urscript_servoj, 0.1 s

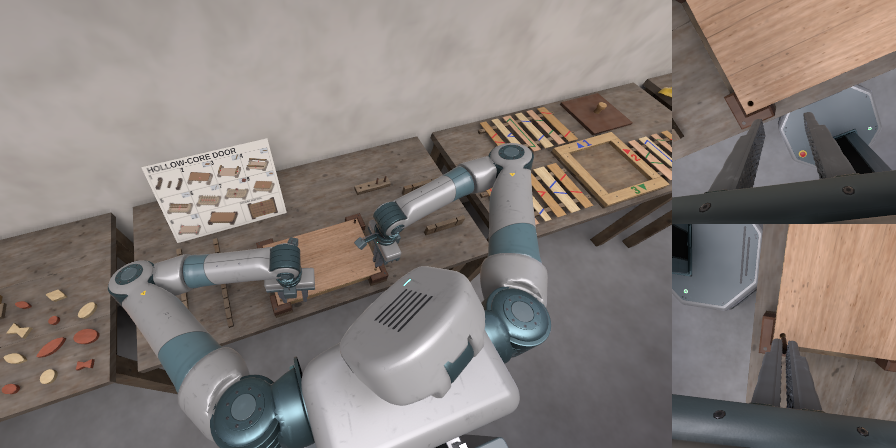R joints 87 41 -106 136 75 -79 7, 407 -167 940, 0 0 -100, 100 1 0, 6. L joints 72 34 -88 140 73 -96 90, 373 122 949, 0 0 -100, -26 -97 0, 49. Torso joints 785. Base. Camera 34 126 1904, 49 -19 -85, -33 -94 2
servoj([1.5123, 0.7151, -1.8520, 2.3784, 1.3051, -1.3868, 0.1167]) # right
rq_move(242) # right
servoj([1.2488, 0.5993, -1.5417, 2.4471, 1.2771, -1.6780, 1.5643]) # left
rq_move(157) # left
set_torso([0.785])
set_base([0.000, 0.000, 0.0000])

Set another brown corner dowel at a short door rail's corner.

servoj([1.4947, 0.7107, -1.8604, 2.3752, 1.2816, -1.3814, 0.1233]) # right
rq_move(255) # right
servoj([1.2487, 0.5990, -1.5419, 2.4479, 1.2766, -1.6784, 1.5651]) # left
